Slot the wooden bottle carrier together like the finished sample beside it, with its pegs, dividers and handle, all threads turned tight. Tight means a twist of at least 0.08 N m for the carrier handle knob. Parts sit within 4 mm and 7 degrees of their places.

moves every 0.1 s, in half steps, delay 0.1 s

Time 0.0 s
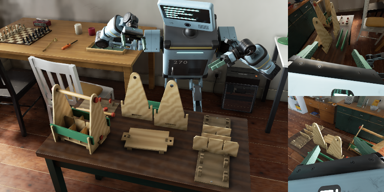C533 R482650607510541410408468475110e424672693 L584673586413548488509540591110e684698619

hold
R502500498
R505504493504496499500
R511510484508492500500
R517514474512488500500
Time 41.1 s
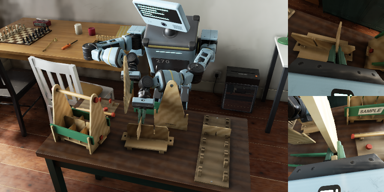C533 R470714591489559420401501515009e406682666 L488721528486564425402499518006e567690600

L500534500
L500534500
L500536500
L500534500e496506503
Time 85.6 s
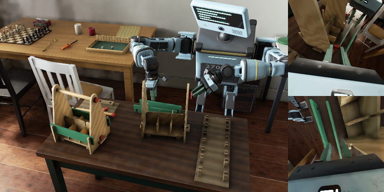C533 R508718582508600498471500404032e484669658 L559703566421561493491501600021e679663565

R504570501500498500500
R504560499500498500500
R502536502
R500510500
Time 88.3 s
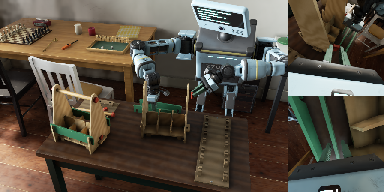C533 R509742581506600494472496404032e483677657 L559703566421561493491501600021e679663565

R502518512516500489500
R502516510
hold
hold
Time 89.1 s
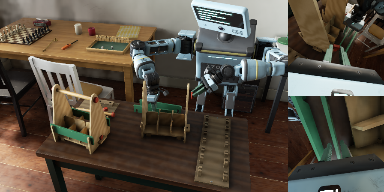C533 R509741582508600498472501404020e483676656 L559703566421561493491501600021e679663565

hold
hold
hold
R501516504507500495500 L497506496
R500498502504500497500 L499526494500508498500
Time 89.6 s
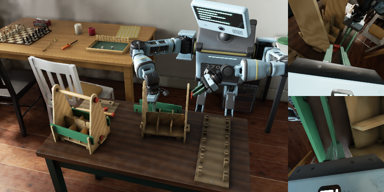C533 R509741582508600498472501404008e483676656 L559703566421561493491501600021e679663565

R500476498500500500500 L500548488500516498500
R499454496 L500566478502518500500
R500446498498500500500 L498574468500518500500
R500464500 L493572453500516500500
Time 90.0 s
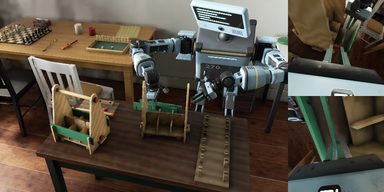C533 R509735582508600498472501404008e483675657 L559715562422562502503500600021e679672563

L488564439500512500500
L487556433498512502500
L485546432498512502500
L486534442498508500500
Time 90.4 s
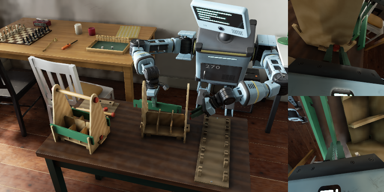C533 R509732582509600498472500404008e483674657 L556728549422562510513500599021e675688563

L489524455498506500500
L495514474
hold
hold
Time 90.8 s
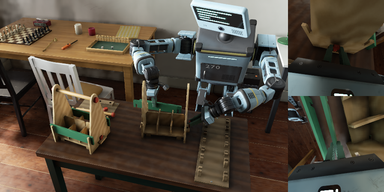C533 R509732582509600498472500404008e483674657 L554732541422561513517501599021e668696565

hold
hold
L496500501
L493500504
L491502504500502502500
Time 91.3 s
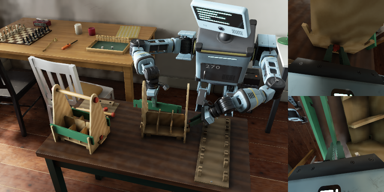C533 R509732582509600498472500404008e483674657 L553732541422561513517501599021e668696565

L490504502
L492506502
L494504501
L496506501
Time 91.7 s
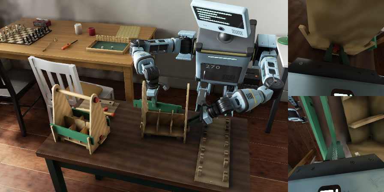C533 R509732582509600498472500404008e483674657 L551733542422561514518501598021e666697566

L498506500
L500508500
L500508500
L502506500501500496500
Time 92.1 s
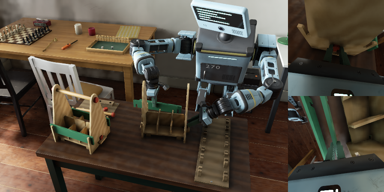C533 R509732582509600498472500404008e483674657 L551734542422561514518501598021e665697566

L504506499500500492500
L504508499
L504510499
L502512500
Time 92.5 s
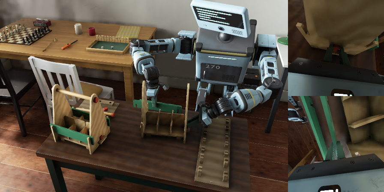C533 R509732582509600498472500404008e483674657 L551735542423563514518500598021e664697566

L502514500
L502518500
L500520500500500500500
L500522500
